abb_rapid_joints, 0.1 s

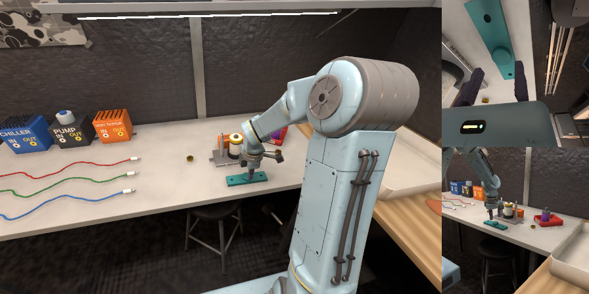R joints 27 20 26 121 -26 49 -94, 464 -39 902, 1 0 -100, -100 3 -1, 56. Torso joints 428. Base. Head -12 40. Camera 23 166 1425, 75 -16 -64, -21 -98 0
MoveAbsJ [26.7,19.6,25.8,120.8,-25.8,48.5,-93.7], vmax, fine, tool0;
g_MoveTo 56.0;
Set_torso [427.6];
Set_base [0.0,0.0,0.0];
Set_head [-12.3,39.6];

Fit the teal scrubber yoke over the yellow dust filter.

MoveAbsJ [26.0,21.7,25.0,121.7,-26.1,45.5,-91.6], vmax, fine, tool0;
Set_head [-12.4,39.6];
